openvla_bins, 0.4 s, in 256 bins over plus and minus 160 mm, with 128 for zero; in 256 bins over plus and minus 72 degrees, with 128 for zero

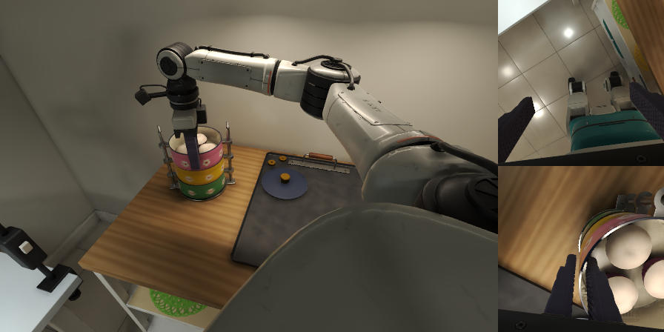R -144 -10 644, 0 77 63, -12 -63 77, 14. L -250 52 68, 0 77 63, 61 -50 62, 128. Base. Head -53 39. Camera 552, 0 -77 -63

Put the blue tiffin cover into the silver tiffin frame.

129 100 105 128 128 128 29 128 128 128 128 128 128 255 128 128 128 128 128
